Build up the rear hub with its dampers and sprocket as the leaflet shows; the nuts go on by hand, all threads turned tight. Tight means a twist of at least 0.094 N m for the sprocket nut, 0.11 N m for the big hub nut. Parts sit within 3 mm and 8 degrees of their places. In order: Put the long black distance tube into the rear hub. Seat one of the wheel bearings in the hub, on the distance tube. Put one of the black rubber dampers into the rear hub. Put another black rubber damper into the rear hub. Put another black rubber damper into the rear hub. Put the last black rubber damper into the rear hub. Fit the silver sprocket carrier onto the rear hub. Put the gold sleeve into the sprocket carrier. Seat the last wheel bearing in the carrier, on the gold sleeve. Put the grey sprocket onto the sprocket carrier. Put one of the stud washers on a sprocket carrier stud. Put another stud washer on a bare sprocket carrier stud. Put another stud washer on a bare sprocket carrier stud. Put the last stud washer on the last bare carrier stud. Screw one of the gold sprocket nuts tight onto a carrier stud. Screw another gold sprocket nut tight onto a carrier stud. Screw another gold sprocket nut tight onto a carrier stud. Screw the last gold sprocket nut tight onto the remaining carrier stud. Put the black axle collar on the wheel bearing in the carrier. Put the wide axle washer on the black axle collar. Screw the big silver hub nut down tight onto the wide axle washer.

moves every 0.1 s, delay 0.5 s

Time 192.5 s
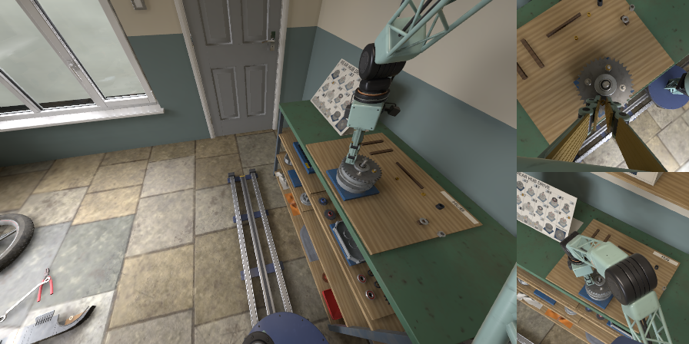C550 R596625375515598490441501419013e563469293

hold
hold
hold
R500500500498488501500
R500500500496476502500
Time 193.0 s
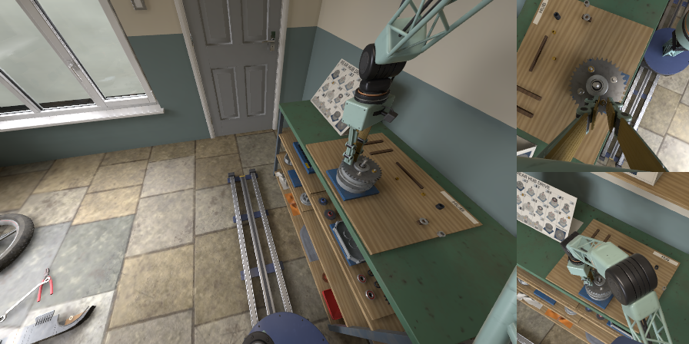C550 R596625375515598491413508451019e563469292

R500500500495467503500
R500500500495463504500
R500500500494461504500
R500500500494460504500
R500500501494460504500
R501500500494460504500
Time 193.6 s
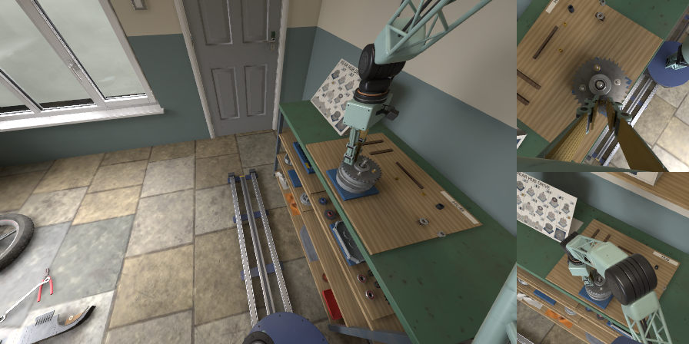C550 R596625375515598490427505432019e563469292

R500500500494461504500
R500500500494461504500
R500500500494460504500
R500501500494460504500
R500500500494460504500
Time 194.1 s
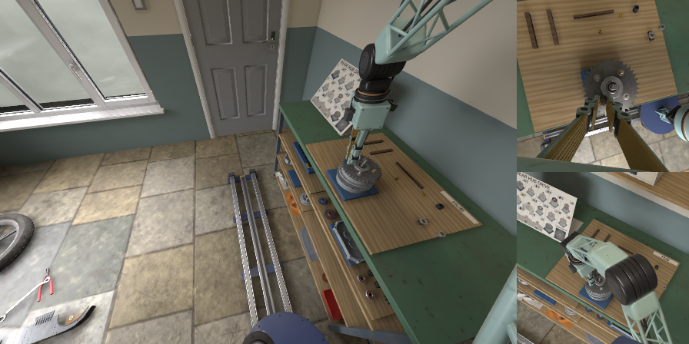C550 R596625375515598491492492401019e563469292

R500500500494461504500
R500500500494461504500
R500500500494460504500
R500500500495460503500
R500500500495460503500
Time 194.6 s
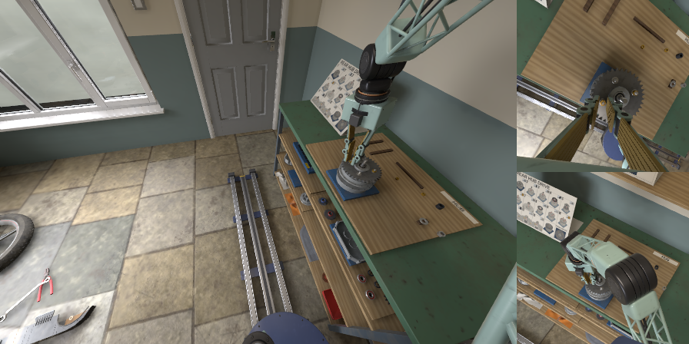C550 R596625375514598490563483424019e564469293

R499500500494460504500
R500500500494461504500
R500500500494461504500
R500500500494460504500
R500500500494460504500
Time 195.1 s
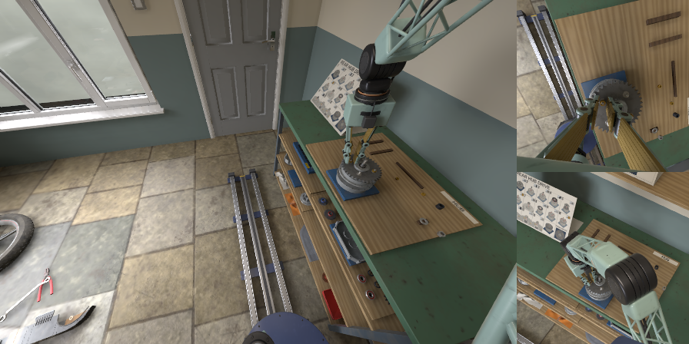C550 R596625375515598491598484489019e563469293

R500500500494460504500
R500500500494461504500
R500500500494461504500
R500500500494460504500
R500500500495460504500
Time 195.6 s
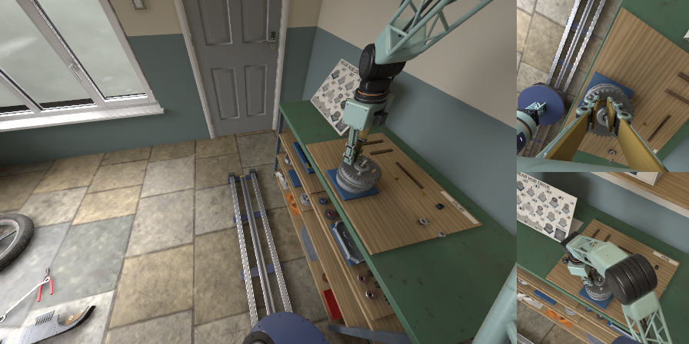C550 R596625375515598491580494560019e563469293

R500500500495460504500
R500499499494460503500
R500500500494461503500
R500500500494461504500
R501500500494460504500
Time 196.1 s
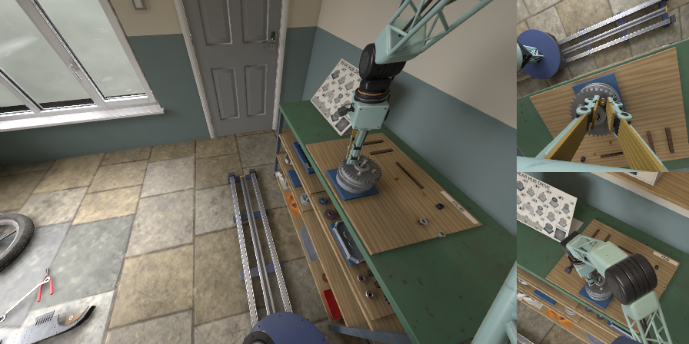C550 R596625375514598490517507598019e564469293

R500500500494462504500
R500500500495469503500
R500500500497478502492
R500500500499488501500
hold
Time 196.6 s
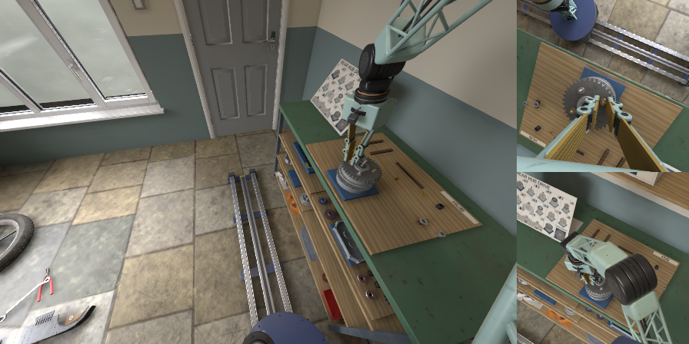C550 R596625375515598490445516582019e563469293

hold
hold
hold
R500500500501512499500
R500500500503524498500
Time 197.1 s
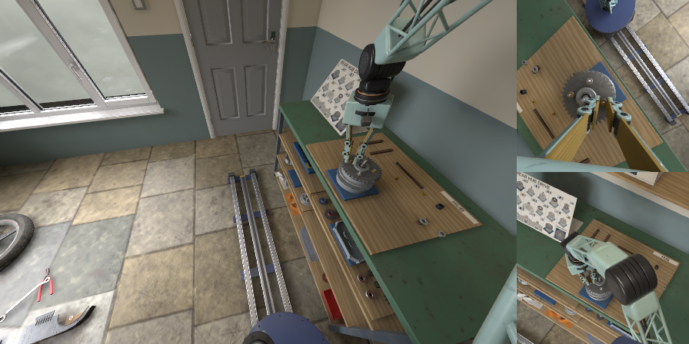C550 R596625375515598491415518550013e563469292

R500500500505533497500
R500500500506537496500
R500500500506539496500
R500500500506540496500
R500500500506540496500
R500500500506540496500
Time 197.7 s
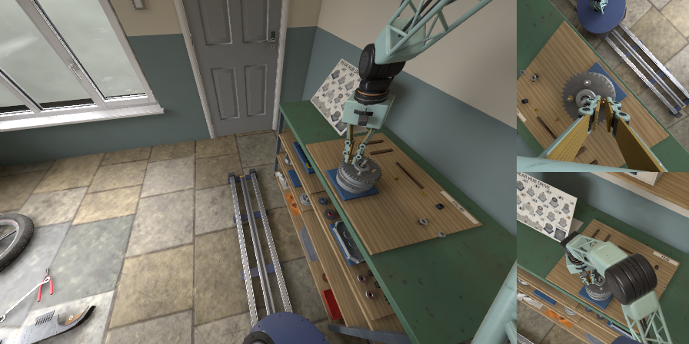C550 R596625375515598490426518565013e563469293

R500500500506540496500
R500500500506540496500
R500500500506539496500
R500500500506539496500
R500500501506540497500
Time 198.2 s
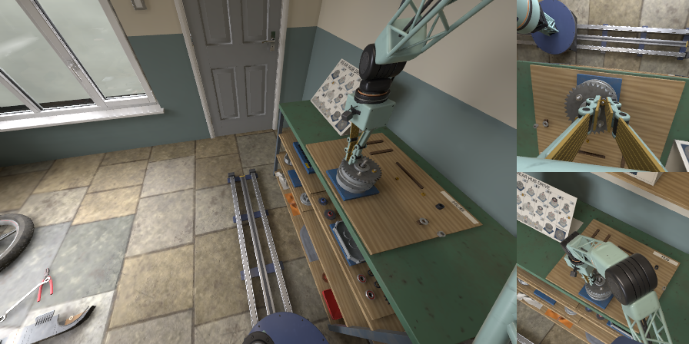C550 R596625375515598491489511599013e563469292

R500501501506540497500
R500501501506540496500
R500501501506540496500
R500500500506539496500
R500500500506539496500
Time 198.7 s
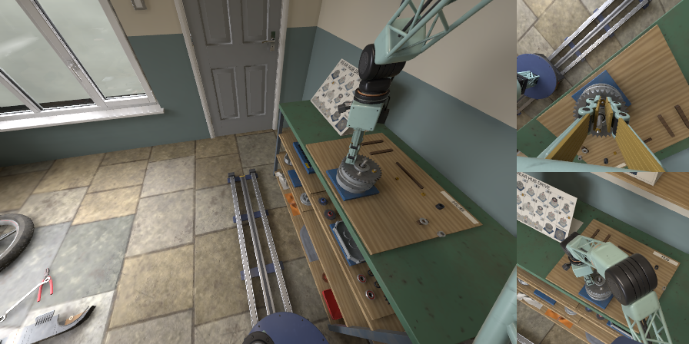C550 R596625375515598491560498580013e563469292

R500500501506540496500
R500500501506540496500
R500500500506539496500
R500500500506539496500
R500500500506540496500
